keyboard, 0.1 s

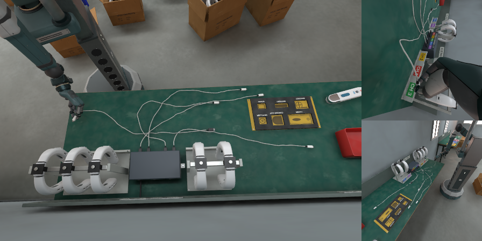R -571 877 336, -29 68 -67, 92 0 -40, 2, tips 15 33 124, 16 57 126, 7 45 63. Base. Camera 989, -3 94 33, 100 3 0

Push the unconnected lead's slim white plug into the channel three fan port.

> x2 B 1 0 0.2
